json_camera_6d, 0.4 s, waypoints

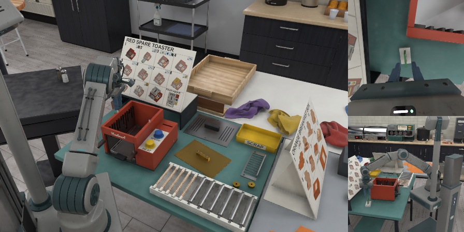R -282 -52 1454, 0 82 57, -25 55 -79, 30. Base. Camera 913, 0 -82 -58
{"arm": {"position": [-0.282, -0.052, 1.454], "rotation": [0.968, 0.146, -0.205, -0.252, 0.554, -0.793], "gripper": 0.030}, "base": [0.000, 0.000, 0.000]}

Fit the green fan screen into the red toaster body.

{"arm": {"position": [-0.284, -0.009, 1.487], "rotation": [0.971, 0.142, -0.190, -0.238, 0.564, -0.791], "gripper": 0.030}, "base": [0.000, 0.000, 0.000]}
